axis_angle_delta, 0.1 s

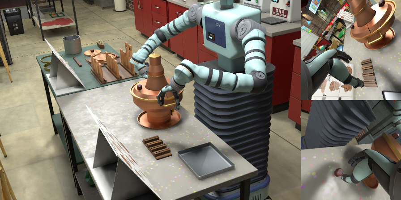R 365 -207 817, 0 1 -100, -44 90 0, 36, tips 12 15 104, 18 64 105, 3 64 105. L 498 292 982, 0 0 -100, -50 87 0, 68, tips 12 1 105, 18 -79 105, 3 -79 106. Base. Camera 1073 1561 1687, -32 -84 -44, -92 39 -7

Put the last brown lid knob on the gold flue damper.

right position: 0.0 0.1 -1.3; gripper: 3.6; thumb: 0.0 0.0 0.0; index: 0.0 0.0 0.0
left position: 0.0 0.0 0.0; gripper: 6.9; thumb: 0.0 0.0 0.0; index: 0.0 0.0 0.0; middle: 0.0 0.0 0.0
